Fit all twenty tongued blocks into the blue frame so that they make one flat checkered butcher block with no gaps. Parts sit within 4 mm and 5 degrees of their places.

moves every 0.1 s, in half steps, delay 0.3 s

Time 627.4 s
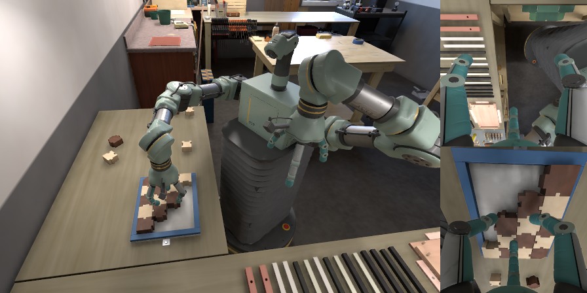C540 R459659372500600500406500534063t500461647i533520647m465520648e462601445 L552603361500600500438500578142t500582647i571459647m429459647e614574348

R431496656500554500500
R431496658502554500500
R431498658502554498500
R431500658502554498500
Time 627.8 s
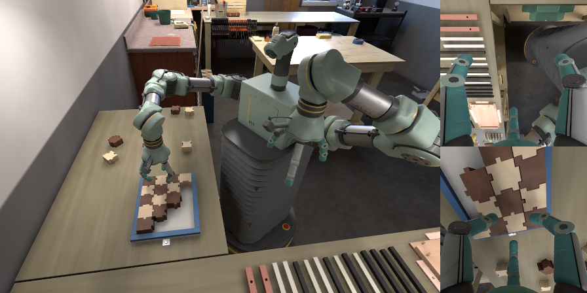C540 R447657398500600499421500561062t500461647i534519647m466520647e446599469 L552603361500600500438500578142t500582647i571459647m429459647e614574348

R431502656500554500500
R431508654500552500500
R441514638500548500500
R452522611502538500500
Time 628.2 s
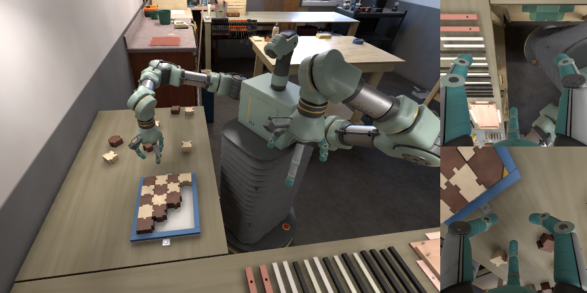C540 R435657424500600500444500583062t500461647i534519647m466520647e437600495 L553603361500600500438500578142t500582647i571459647m429459647e615574348

R467522576502526500500
R483520541502514500500
hold
R500504504
